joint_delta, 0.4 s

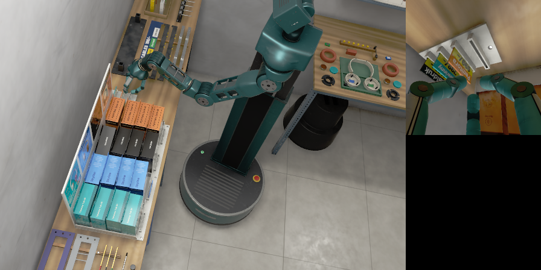R joints 84 36 83 -8 -79 -126, 184 -574 89, 42 -20 -88, 62 78 12, 22, tips 0 -19 152, 17 10 152, -17 10 152. Torso joints 694. Base. Camera 1152 7 1594, -52 -10 -85, -42 90 15

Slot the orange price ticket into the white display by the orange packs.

R490550368486584525499t500501500i500500500m500500500 B500500500
